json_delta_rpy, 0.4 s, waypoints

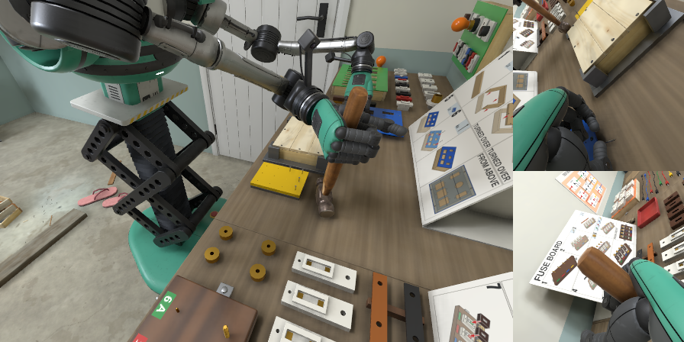R 670 -174 995, 100 -2 -8, -3 -99 -11, 10, tips 13 16 124, 21 42 63, 5 40 64, -10 35 61, -21 32 59. L 598 249 821, 12 0 -99, 2 100 0, 5, tips 17 -33 106, 18 -62 108, 7 -43 74, -10 -41 66, -21 -39 60. Base. Camera 602 -530 1185, -31 72 -62, 92 38 -2

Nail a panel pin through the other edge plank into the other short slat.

{"right": {"position": {"x": 0.3, "y": -0.1, "z": -0.2}, "rotation": {"roll": 0.0, "pitch": -0.1, "yaw": 0.1}, "grip": 0.12, "thumb": {"thumb_x": -0.1, "thumb_y": 0.1, "thumb_z": 0.0}, "index": {"index_x": 0.3, "index_y": 1.7, "index_z": -2.2}, "middle": {"middle_x": 0.0, "middle_y": 0.8, "middle_z": -1.0}, "ring": {"ring_x": -0.3, "ring_y": 2.3, "ring_z": -4.5}, "little": {"little_x": -0.1, "little_y": 1.3, "little_z": -5.3}}, "left": {"position": {"x": 3.4, "y": -1.8, "z": -24.0}, "rotation": {"roll": 0.0, "pitch": 0.0, "yaw": -1.9}, "thumb": {"thumb_x": -0.1, "thumb_y": 0.1, "thumb_z": 0.0}, "index": {"index_x": 0.0, "index_y": -0.6, "index_z": -0.1}, "middle": {"middle_x": 0.0, "middle_y": 0.0, "middle_z": 0.1}, "ring": {"ring_x": 0.0, "ring_y": 0.0, "ring_z": -0.8}, "little": {"little_x": 0.2, "little_y": 0.1, "little_z": 0.0}}}
